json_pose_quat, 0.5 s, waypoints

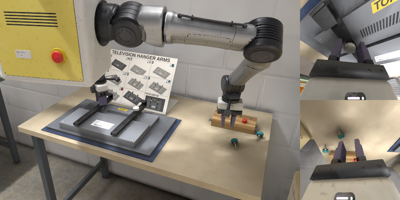R 295 -558 922, 0 0 -100, -6 100 0, 26. L 429 62 888, 0 0 -100, -77 -64 0, 42. Base. Camera -749 -486 1531, 87 22 -45, 24 -97 -1
{"right": {"position": [0.295, -0.558, 0.922], "rotation": [0.001, 0.030, -1.000, -0.001], "gripper": 0.026}, "left": {"position": [0.429, 0.062, 0.888], "rotation": [0.000, -0.905, 0.426, 0.002], "gripper": 0.042}, "base": [0.000, 0.000, 0.000]}

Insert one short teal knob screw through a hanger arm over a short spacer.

{"right": {"position": [0.283, -0.608, 0.857], "rotation": [0.000, 0.113, -0.994, 0.001]}, "left": {"position": [0.429, 0.063, 0.888]}}
